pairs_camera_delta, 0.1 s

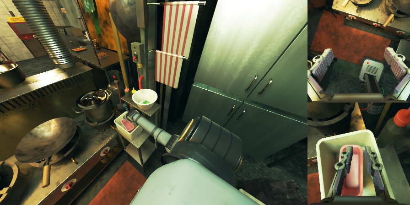R -231 117 876, -44 12 89, 79 -42 45, 27. L -505 295 90, -42 58 70, 32 -63 71, 106. Camera 823, 0 -73 -68

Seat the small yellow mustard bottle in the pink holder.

R: position x=+3 y=-54 z=-44 rotation rx=+0.5 ry=+3.0 rz=+3.4 | L: position x=+0 y=+0 z=+0 rotation rx=+0.0 ry=+0.0 rz=+0.1
